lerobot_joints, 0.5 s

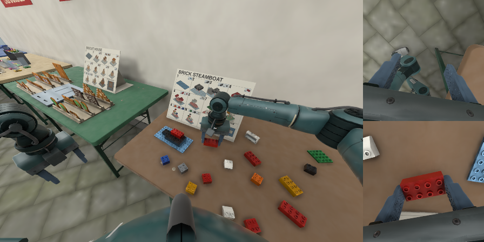R joints 83 34 -91 94 84 -85 73, 483 -136 825, 0 0 -100, 23 97 0, 63. L joints 104 90 -105 129 -91 89 -82, 318 366 881, 0 0 -100, 85 -52 0, 73. Torso joints 320. Base. Head 0 40. Camera 115 0 1258, 77 0 -64, 0 -100 0
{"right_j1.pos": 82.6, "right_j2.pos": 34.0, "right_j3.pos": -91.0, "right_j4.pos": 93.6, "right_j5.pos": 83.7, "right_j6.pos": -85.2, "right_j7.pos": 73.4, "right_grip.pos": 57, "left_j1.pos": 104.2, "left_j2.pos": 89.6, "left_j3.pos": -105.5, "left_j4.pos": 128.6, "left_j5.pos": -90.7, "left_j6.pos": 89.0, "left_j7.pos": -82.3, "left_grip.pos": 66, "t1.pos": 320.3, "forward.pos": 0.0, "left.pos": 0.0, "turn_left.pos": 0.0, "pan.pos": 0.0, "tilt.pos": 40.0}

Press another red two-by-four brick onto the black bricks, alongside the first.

{"right_j1.pos": 85.5, "right_j2.pos": 10.2, "right_j3.pos": -88.6, "right_j4.pos": 73.4, "right_j5.pos": 85.4, "right_j6.pos": -88.8, "right_j7.pos": 97.3, "right_grip.pos": 48, "left_j1.pos": 104.1, "left_j2.pos": 89.7, "left_j3.pos": -105.6, "left_j4.pos": 128.5, "left_j5.pos": -90.8, "left_j6.pos": 88.8, "left_j7.pos": -82.4, "left_grip.pos": 66, "t1.pos": 321.3, "forward.pos": -0.1, "left.pos": 0.0, "turn_left.pos": 0.0, "pan.pos": 0.0, "tilt.pos": 40.0}
